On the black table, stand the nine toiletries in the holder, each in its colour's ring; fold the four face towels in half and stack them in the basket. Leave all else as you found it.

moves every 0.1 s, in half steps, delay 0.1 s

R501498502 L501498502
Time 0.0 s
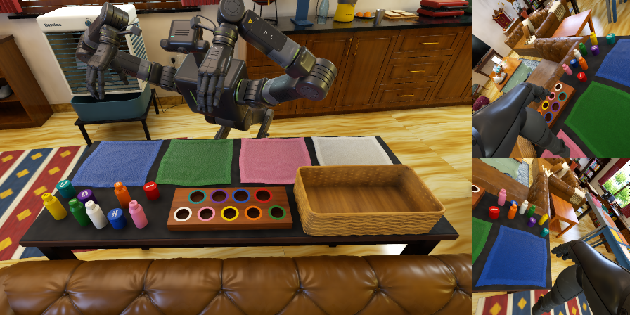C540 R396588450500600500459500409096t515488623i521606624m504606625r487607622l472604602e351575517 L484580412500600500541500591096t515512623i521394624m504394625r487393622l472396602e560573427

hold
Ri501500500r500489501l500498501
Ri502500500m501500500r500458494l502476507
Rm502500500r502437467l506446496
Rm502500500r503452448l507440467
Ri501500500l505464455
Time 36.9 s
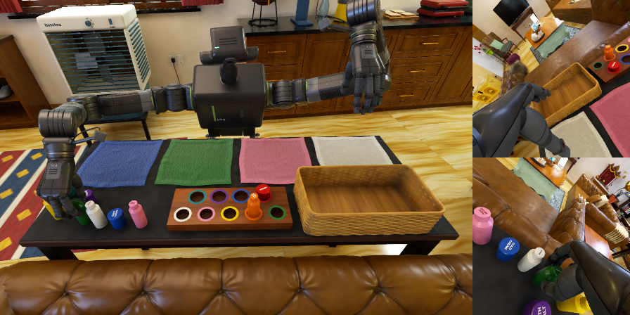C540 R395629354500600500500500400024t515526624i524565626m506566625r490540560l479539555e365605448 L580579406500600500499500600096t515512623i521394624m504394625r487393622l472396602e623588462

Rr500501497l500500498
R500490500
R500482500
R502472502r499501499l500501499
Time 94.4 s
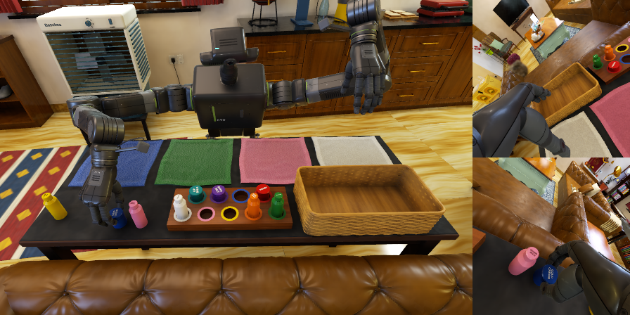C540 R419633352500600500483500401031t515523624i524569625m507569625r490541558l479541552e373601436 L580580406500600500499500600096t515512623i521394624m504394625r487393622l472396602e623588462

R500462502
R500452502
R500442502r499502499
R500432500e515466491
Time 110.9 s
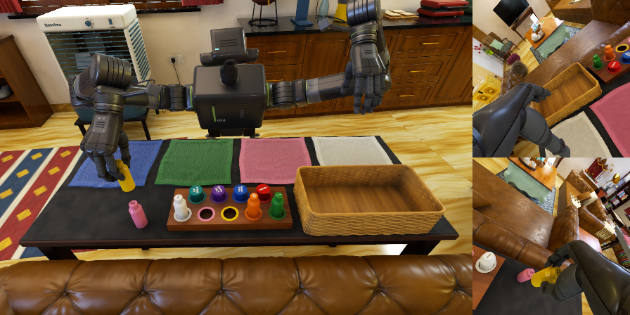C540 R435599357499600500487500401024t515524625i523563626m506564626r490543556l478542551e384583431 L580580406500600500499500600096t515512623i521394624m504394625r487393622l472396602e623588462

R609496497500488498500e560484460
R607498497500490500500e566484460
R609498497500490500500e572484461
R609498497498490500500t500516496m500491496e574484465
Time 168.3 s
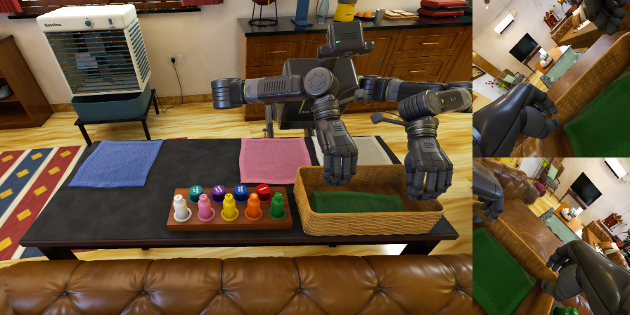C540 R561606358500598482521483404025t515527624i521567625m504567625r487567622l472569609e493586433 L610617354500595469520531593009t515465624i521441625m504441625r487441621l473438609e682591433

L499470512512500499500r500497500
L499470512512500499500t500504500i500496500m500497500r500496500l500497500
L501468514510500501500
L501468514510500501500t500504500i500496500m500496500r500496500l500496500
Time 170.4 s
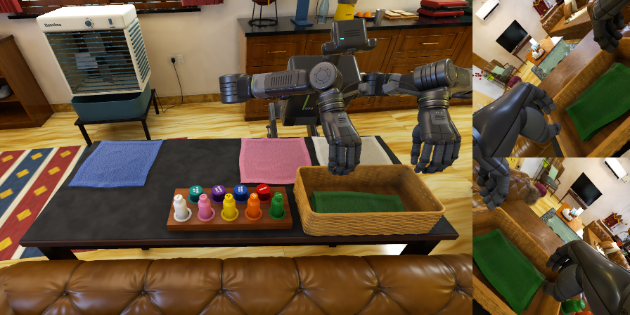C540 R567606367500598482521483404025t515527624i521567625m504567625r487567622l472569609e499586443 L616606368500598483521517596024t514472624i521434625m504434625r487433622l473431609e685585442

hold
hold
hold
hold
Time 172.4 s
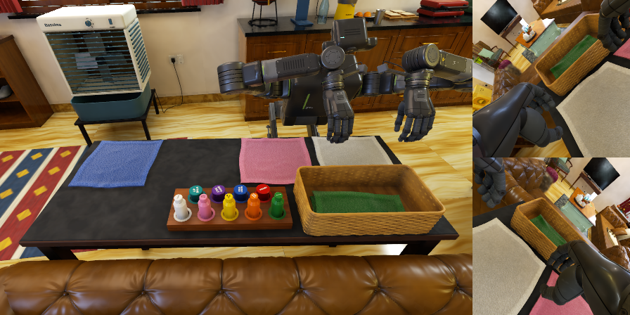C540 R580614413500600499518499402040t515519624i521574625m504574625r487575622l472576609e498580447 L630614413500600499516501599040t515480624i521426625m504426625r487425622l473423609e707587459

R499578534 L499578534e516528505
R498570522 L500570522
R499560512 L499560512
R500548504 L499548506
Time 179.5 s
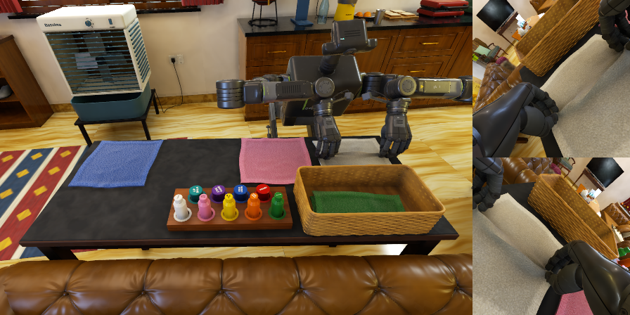C540 R580638420500600500518500402000t515544622i521560626m504560625r487555622l472557609e496591443 L630639421500600500516500599000t517456622i523442625m505444624r487447622l472445610e712598459

R500472502 L500470500
R500468500 L498468498
R498466498 L500466498
R498464496 L500464498
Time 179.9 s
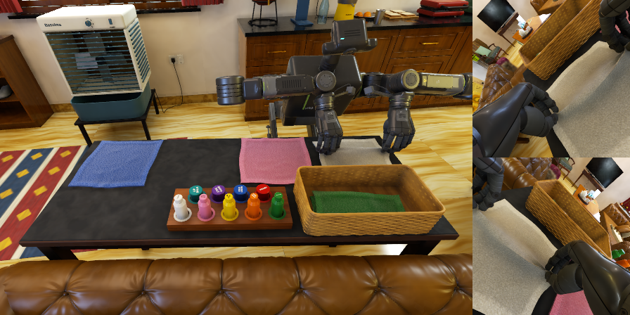C540 R580633420500600500518500402000t515544622i521560625m504560625r487554622l472556609e496588444 L630633420500600500516500599000t517456622i524442625m505444623r487447622l472445610e712595460

R498464496 L500462496
R498464496i499480492 L498462496e494480499
R498462498 L498462496
R500460498 L500462498
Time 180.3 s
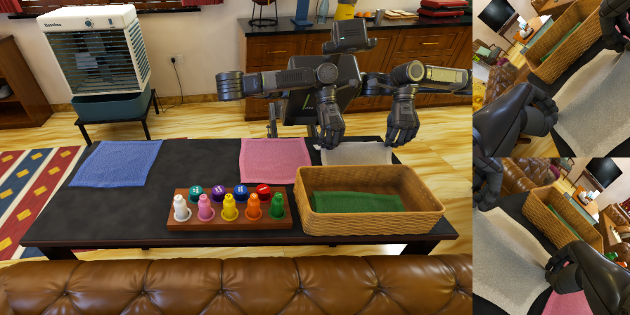C540 R580626419500600500518500402000t515544622i521560626m504560625r487554622l472556609e496585445 L630626419500600500516500599000t517456622i524442625m505444623r487447622l472445610e711592460

R500464498 L500464498
R499464494 L500462496
R498462496 L498462496
R498464498 L498464498
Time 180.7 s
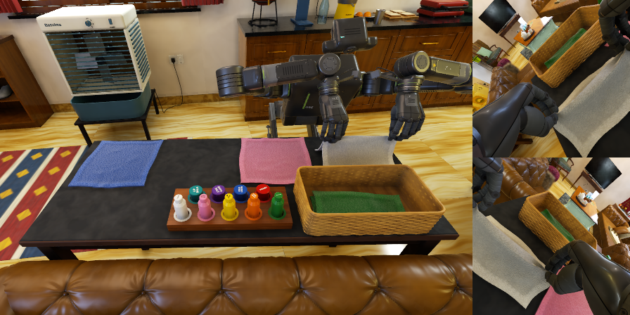C540 R580618418500600500518500402000t515544622i521560626m504559625r487554622l472556609e497582446 L630618418500600500516500599000t517456622i524442625m505444623r487447622l472445610e710589460

R500466500 L500466498
R500470498 L500470498
R500474498 L500472498
R498478498 L498478500
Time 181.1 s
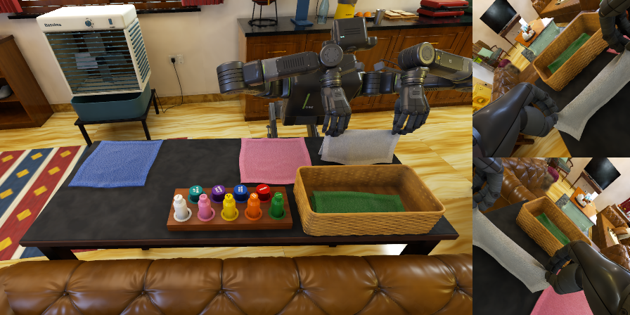C540 R580612417500600500518500402000t515544622i521560626m504559625r487554622l472556609e498580447 L630612418500600500516500599000t517456622i524442625m505444623r487447622l472445610e708587460

R498480500 L498480498
R498484500 L500484498
R498488500 L500486500
R498492500
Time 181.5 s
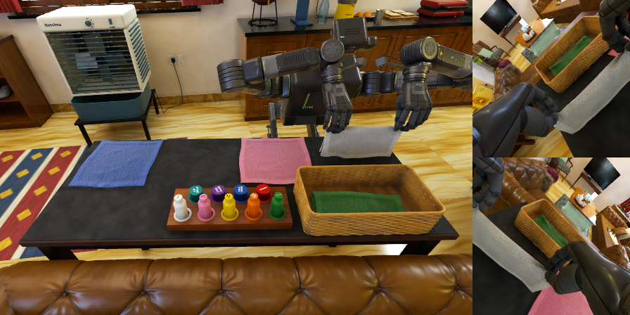C540 R580609417500600500518500402000t515544622i521560626m504559625r487554622l472556609e498578448 L630609417500600500516500599000t517456622i524442625m505444623r487447622l472445610e707585460

hold
L500498502
R500498502
hold
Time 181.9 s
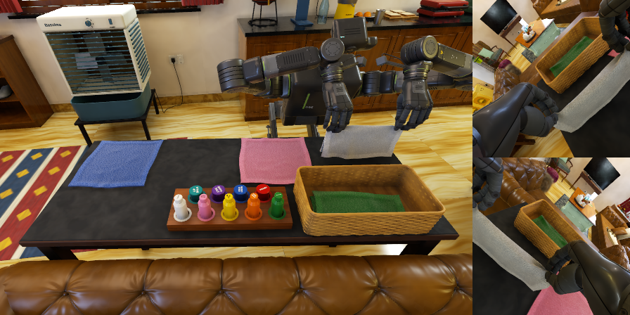C540 R580608417500600500518500402000t515544622i521560626m504559625r487554622l472556609e498578448 L630608417500600500516500599000t517456622i524442625m505444623r487447622l472445610e707585460

hold
hold
R498492500 L498494500
R496488498 L498488498e494492499
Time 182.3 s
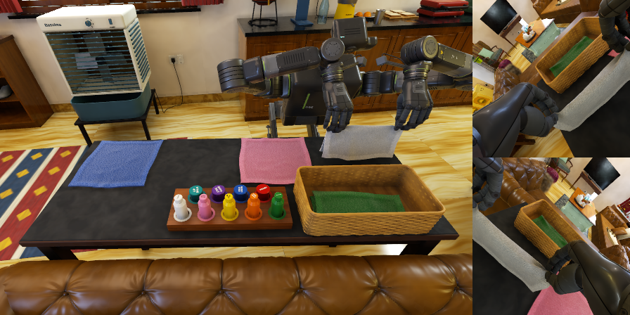C540 R580608417500600500518500402000t515544622i521560626m504559625r487554622l472556609e498578448 L630608417500600500516500599000t517456622i524442625m505444623r487447622l472445610e707585460

R497480494e499494506 L497480494e494486499
R495476491 L495474491
R493468487 L493466487
R491462485 L491462485
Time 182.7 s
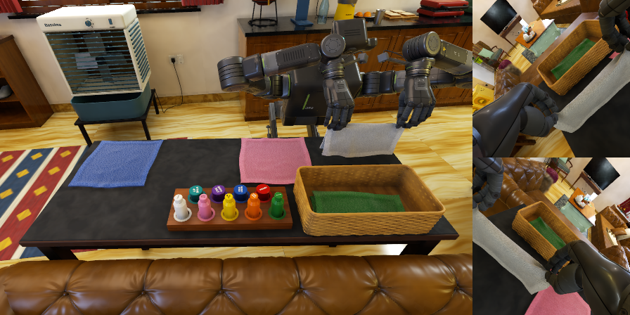C540 R579605415500600500518500402000t515544622i521560626m504559625r487554622l472556609e498577449 L629605415500600500517500599000t517456622i524442625m505444623r487447622l472445610e706583460

R492456483 L490456483
R490450481 L490452479
R490448477 L488448477
R488448475 L488448475
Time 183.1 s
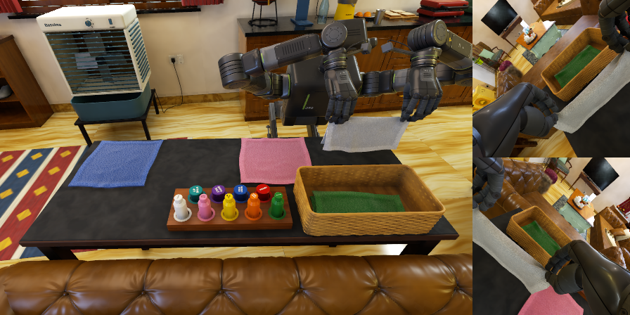C540 R578596411500600500518500402000t515544622i521560626m504559625r487554622l472556609e499575449 L627596411500600500516500599000t517456622i524442625m505444623r487447622l472445610e702579458

R487452471 L485452470
R483458464 L483458464
R480466458 L480466458
R476476454 L478476454e460484480
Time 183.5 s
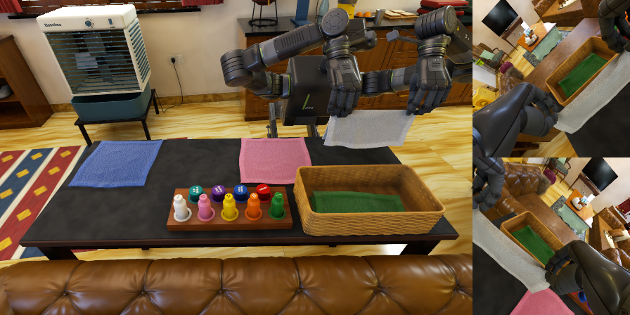C540 R575587404500600500518500402000t515544622i521560626m504559625r487554622l472556609e502572449 L624587404500600500517500599000t517456622i524442625m505444623r487447622l472445610e695575455

R475484449 L474486451e460488480
R475492449 L475492449
R475498449 L475496447
R475498449 L477498448
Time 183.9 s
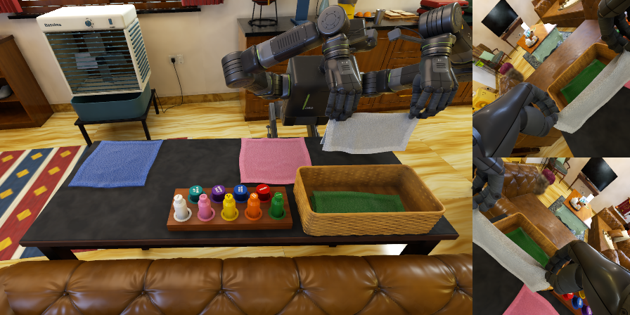C540 R570585394500600500518500402000t515544622i521560626m504559625r487554622l472556609e502573448 L619585394500600500517500599000t516456622i524442625m505444623r487447622l472445610e687572451

R475498449 L477498450
R477498450 L475498449
R477500448 L475500449
R477504450 L476504452500500500500
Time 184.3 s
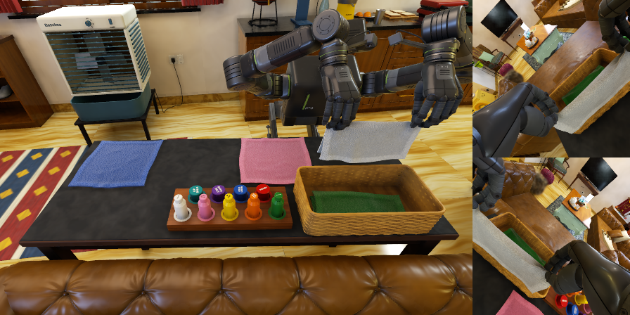C540 R565585383500600500518500402000t515544622i521560626m504559625r487554622l472556609e504575447 L614585383500600500516500599000t516456622i524442625m505444623r487447622l472445610e679572446

R478516458 L480518458
R483530468e495516493 L483532466e479514484
R489546485 L490544483
R496552500 L496550500
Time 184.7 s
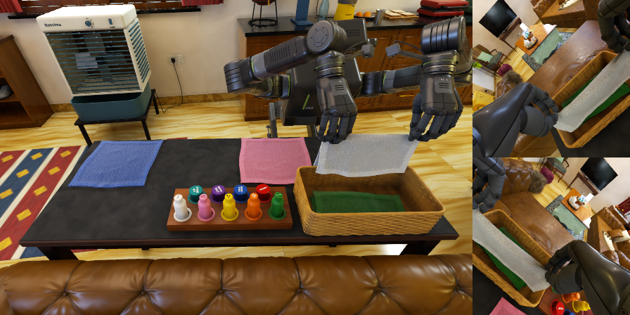C540 R561589375500600500518500402000t515544622i521560626m504559625r487554622l472556609e504577445 L610590375500600501517499599000t516456622i524442625m505444623r487447622l472445610e672574442

R501554512 L501554512
R501550516 L502552518
R500544520 L502544520
R500536522 L500536522
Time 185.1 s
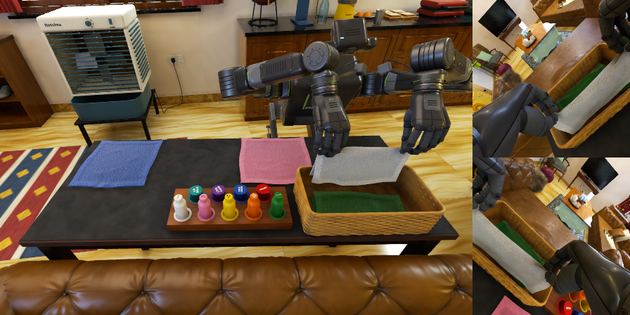C540 R561600376500600500518500402000t515544622i521560626m504559625r487554622l472556609e499582445 L610600377500600500517500599000t516456622i524442625m505444623r487447622l472445610e676579441

R500530522 L500530520
R502524518 L500524518
R501518514 L503518514e512506503
R501510510 L503512510
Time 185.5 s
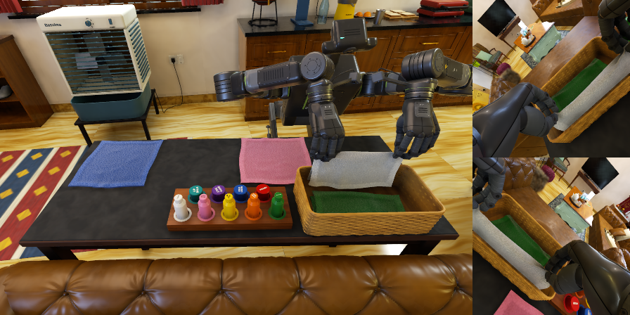C540 R561607380500600500518500402000t515544622i521560626m504559625r487554622l472556609e495586446 L610607380500600500517500599000t516456622i524442625m505444623r487447622l472445610e680582441

R501504506
L500500504
hold
R500498502
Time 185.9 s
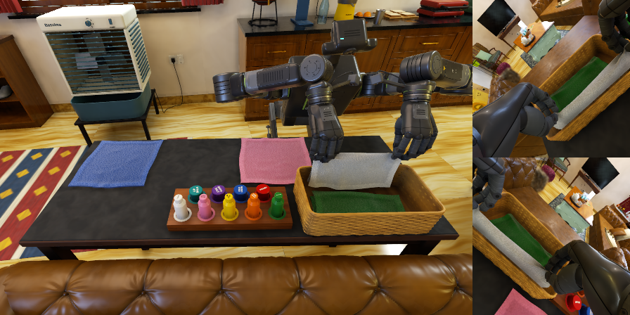C540 R561608381500600500518500402000t515544622i521560626m504559625r487554622l472556609e494587446 L610608381500600500516500599000t516456622i524442625m505444623r487447622l472445610e681582442

hold
hold
hold
hold
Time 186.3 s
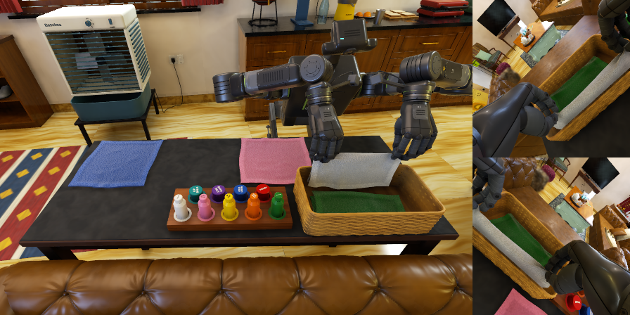C540 R561608381500600500518500402000t515544622i521560626m504559625r487554622l472556609e494587446 L610608381500600500517500599000t516456622i524442625m505444623r487447622l472445610e681582442

hold
hold
hold
hold
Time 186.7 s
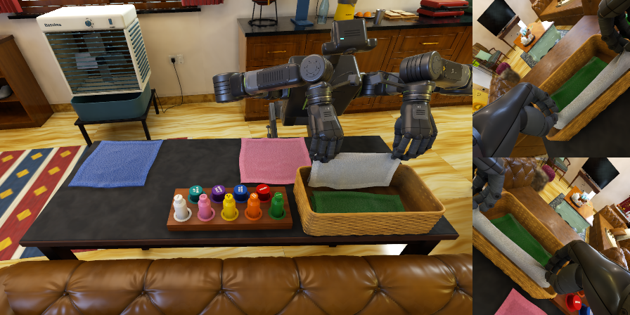C540 R561608381500600500518500402000t515544622i521560626m504559625r487554622l472556609e494587446 L610608381500600500517500599000t516456622i524442625m505444623r487447622l472445610e681582442

R500498500 L500498500
R500502496 L500502496
R501506492 L501506492
R501508488 L501508488
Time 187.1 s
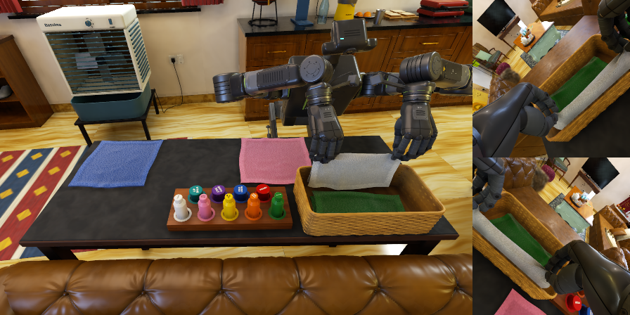C540 R561608380500600500518500402000t515544622i521560626m504559625r487554622l472556609e494587446 L610608380500600500517500599000t516456622i524442625m505444623r487447622l472445610e681582442

R501510484 L501510484
R502514482 L500512480
R502516480 L500516478498500500500
R502518478498500500500 L500516478496500500500
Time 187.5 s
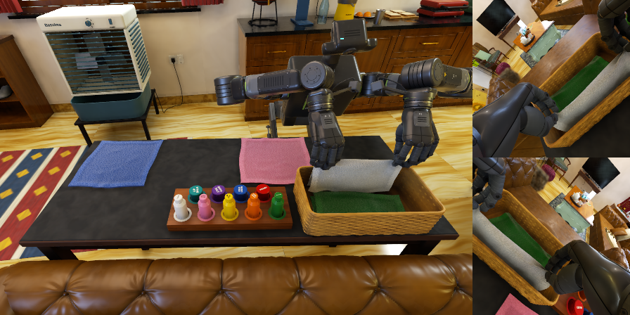C540 R561611376500600500518500402000t515544622i521560626m504559625r487554622l472556609e495588445 L610611377500600500517500599000t516456622i524442625m505444623r487447622l472445610e680584440

R502518476494500499500 L500518478494502499500
R500518476490498499500 L500518478490502499500
R500518478488498501500 L500518478488502501500
R500518480486498501500m501490496 L502520478486500501500
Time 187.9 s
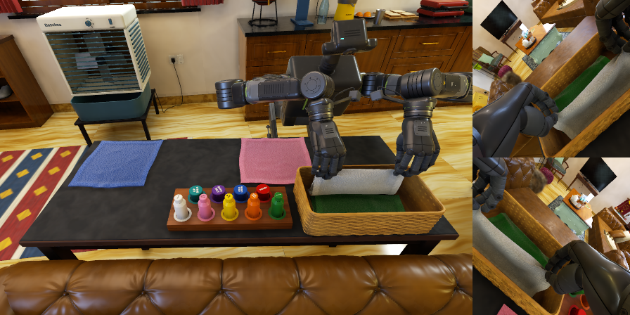C540 R561615371500600496519496402000t515544622i521560626m504559625r487554622l472556609e496591443 L610615371501600496518504598000t516455622i524442625m504444623r487447622l472445610e679587439

R502520480484500501500 L502520480484500501500
R502522480482498500500 L502522480482502500500
R502522480482498500500 L502520480482502500500
R500522480482498500500 L502522480482502500500e508514499
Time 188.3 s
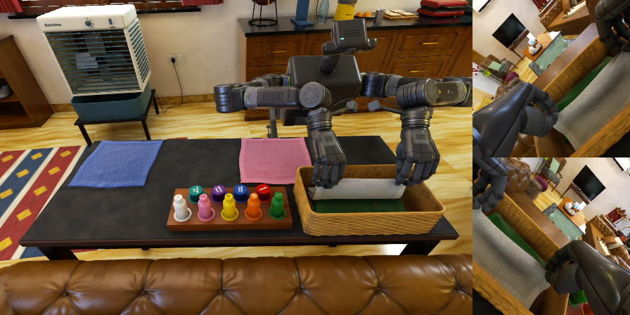C540 R561620366500599485520485403000t515544622i521560626m504559625r487554622l472556609e494594443 L610620367500599485518515597000t516455622i524442625m504444623r487447622l472445610e681590439

R500522480482498498500r500499500e492516501 L500522482482502500500
R500522482482498498500 L502522482482502498500
R502522482482498500500t504526486 L502522482482502498500
R502522482484500501500 L502524482484500501500
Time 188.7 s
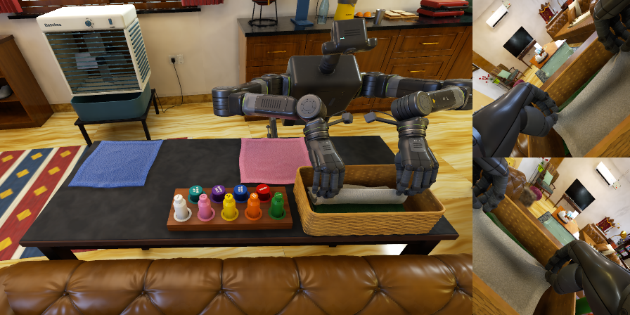C540 R561624362500596473521473406000t515545622i521560626m504559625r487553622l472556609e492597444 L610624362501596473520526594000t516455621i524442625m504444623r487447622l472445610e683592439

R500524480486500501500 L500524480486500501500
R500522482488500499500t504526486 L500524482488500501500
R499522484492498499500 L500520482492502499500
R501518484494498499500 L501520484494502499500
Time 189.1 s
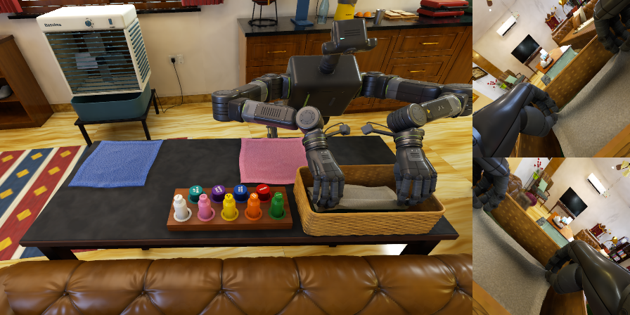C540 R561629357501593464521465409000t515545622i521560626m504560626r487553622l472556609e492601443 L610629357500593464520535592000t516455621i524442625m504444623r487447622l472445610e684597438

R501516486l500499500 L501516486
R501512488 L501512490
R501508492 L501508492
R501504494 L501506494
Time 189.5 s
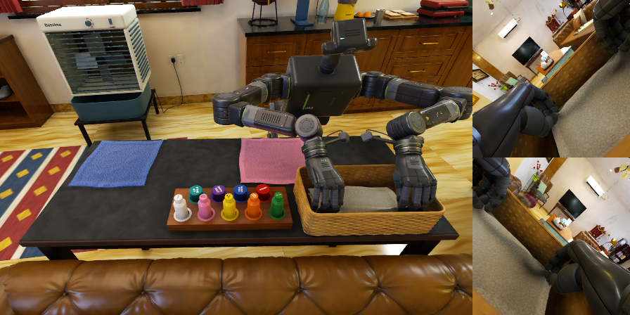C540 R561633354501593463521464409000t515545622i521560626m504560626r487553622l472555609e492604443 L610633354500593463521536591000t516455621i524442625m504444623r487447622l472445610e683599437

R500502498
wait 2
Lt503476487
Rt502516492i499486494m500494497r500503500l500504500 Lt502485492i497513495m500503499r500497500l500497500
Rt501498500i500497498m500501499r500508500l500508500 Lt500503500i497501499m500496501r500491500l500494500
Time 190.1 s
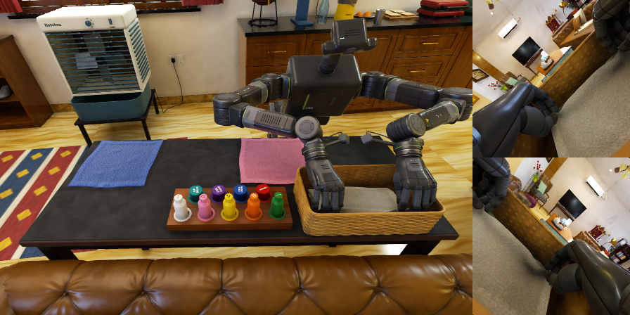C540 R561634353501593463522463409000t515545622i521560626m504560626r487553622l472555609e493604442 L610634354500593463521536591000t516455621i524442625m504444623r487447622l472445610e683600437

Rt500484503i500505500m500506500r501508499l500511500 Lt499516503i498493500m500491502r501492499l500491500
Rt500481503i500506500m500506500r500509499l500509500 Lt499518503i499492500m500491501r500491500
Rt499484502m500505500r500507500l501506500 Lt499515503i499492501r500493500l500492500
Rt499493501m500502500 Lt500506501i500497500
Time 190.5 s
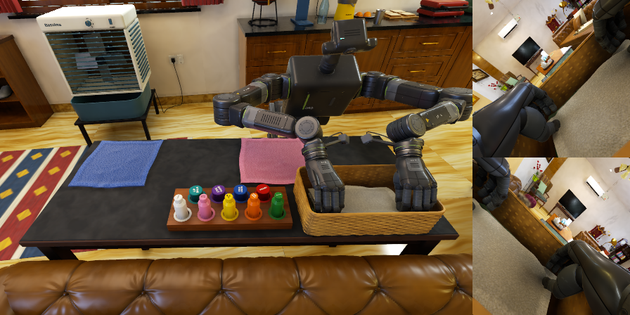C540 R561634353501593463521463409020t515530624i521565626m504566625r488563621l472567609e493604442 L610634353500593463521536591020t515470624i521435625m504435625r488437621l472436610e683600437

Rt500496500
Lt500501500
Ri500499500
Rt499498500
hold
Rt499499501
hold
R500496502 L502496502
R500494502t499500500 L502492502
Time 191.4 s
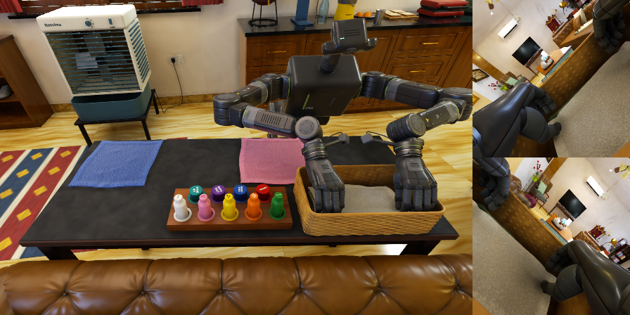C540 R561634353501593463521463409025t515526625i521566626m504567625r488566622l473568609e493604442 L610634354500593463521536591024t515473624i521433625m504433625r487433621l472431610e683600437

R500488502 L500488502
R500482502 L500482502
R502476502 L500478502
R502472502t501500500 L502472500t499500500
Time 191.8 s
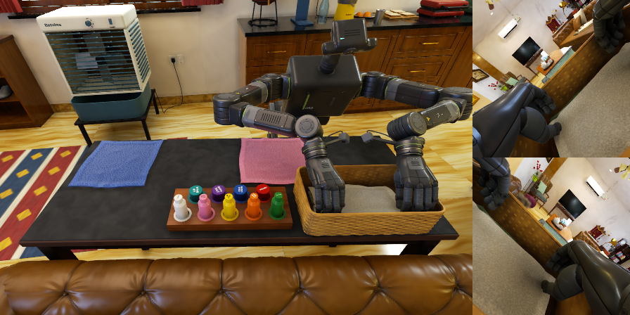C540 R561632353501593463521464409025t514527625i521566626m504567625r488566622l473568609e493604442 L610632354500593463521536591025t515473625i521433625m504433625r487433621l472431610e683599437

R502468500t501501500 L502468500t500499500
R502464500 L500464502
R502462502 L500462502e492480501
R500460502 L500462502
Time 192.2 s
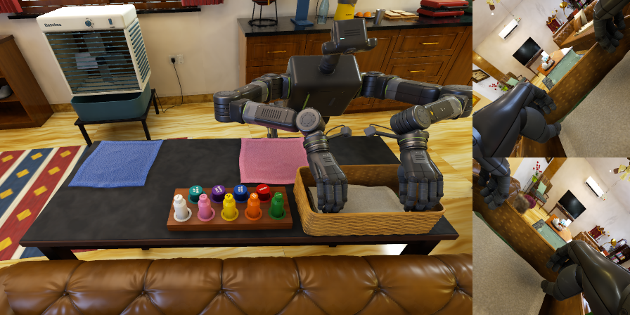C540 R561627353501593463522464409024t515527625i521566626m504567625r488566622l473568609e493601442 L610626353500593463521536591024t515473625i521433625m504433625r487433621l472431610e682597437

R500462504 L502462504502500500500
R500462504504500500500 L500462504504500500500
R500460504508500501500 L500462504508500501500
R500460504512502501500 L499460506512500501500
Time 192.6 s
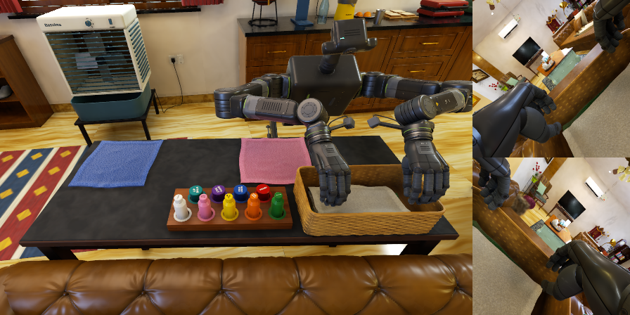C540 R561619353501593464522464409024t515527625i521566626m504567625r488566622l473568609e494598442 L610619354500593464521535591024t515472625i521433625m504433625r487433621l472431610e681593438

R501460506516502501500 L501460506516500499500
R501462508518500500500 L503460508518498500500
R501462508518500500500 L501462508518498500500
R501466508516500501500 L499466508514500499500
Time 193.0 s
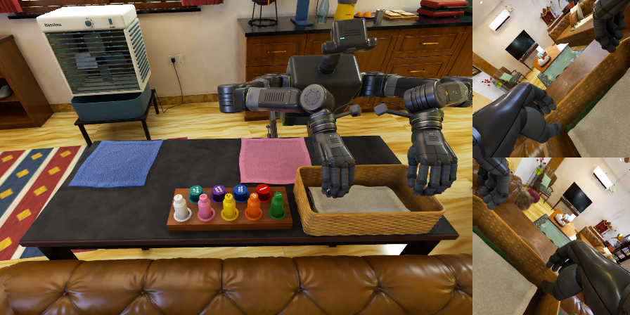C540 R561612354500596473521474406024t515527625i521566626m504567625r488567622l473568609e498593441 L610612355500596474520526594024t515472625i521433625m504433625r487433621l472431610e678589438

R501470508512500501500 L499472508510502501500
R501476508 L501476508508500501500
R499480506504500500500 L501480506e488488501
R501484506 L500484504
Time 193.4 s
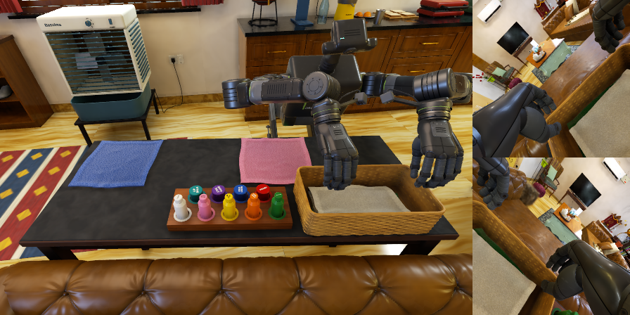C540 R561607356500598482521482404024t515527625i521566626m504567625r488567622l473568609e502589441 L610607356500598482520518596024t515472625i521433625m504433625r487433621l472431610e674586437

L500490504
R500494502
hold
hold
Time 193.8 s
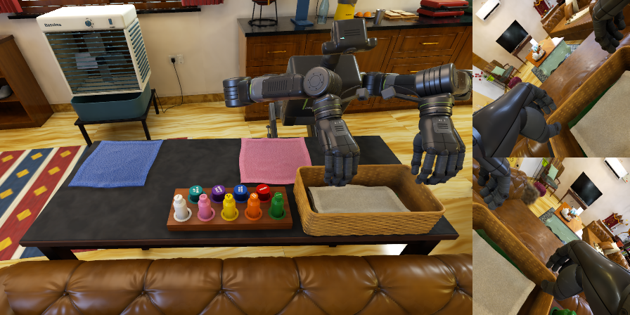C540 R561605356500599483521483404024t515527625i521566626m504567625r488567622l473568609e503588441 L610605357500598483520517597024t515472625i521433625m504433625r487433621l472431610e673584438

L502496502
B500499500
B499491500
B498477500
B497461499
